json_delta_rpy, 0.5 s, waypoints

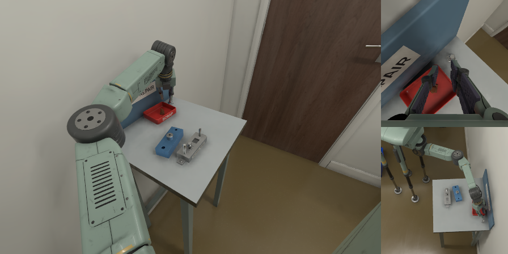R 912 -313 73, 41 -14 -90, -31 -95 0, 28. Base. Camera 230 -44 460, 67 -40 -63, -51 -86 0

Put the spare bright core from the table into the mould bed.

{"arm": {"position": {"x": 25.2, "y": -30.2, "z": -6.3}, "rotation": {"roll": 0.3, "pitch": -0.8, "yaw": 5.8}}, "base": {"forward": -0.1, "left": 0.1, "turn_left": 0.0}}
